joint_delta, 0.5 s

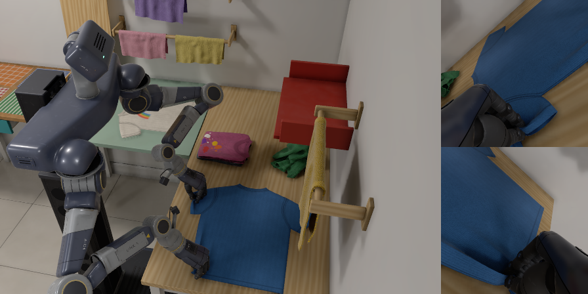R joints 76 61 -123 123 13 -64 68, 385 -195 816, 0 0 -100, 100 1 0, 0, tips 14 39 125, 22 49 125, 4 49 125, -12 47 121, -27 49 110. L joints 33 71 -134 128 11 -88 117, 314 100 816, 1 1 -100, -100 0 -1, 0, tips 15 -39 126, 22 -51 126, 4 -51 125, -13 -47 122, -28 -49 110. Torso joints 568. Base. Camera 591 -945 1982, -13 75 -64, 99 17 0

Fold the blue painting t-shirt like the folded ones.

R472513546495572475480500t505534483i497480490m501491496r500500500l500500500 L517541571515584521449500t505462480i496521490m501509495r500500500l500500500
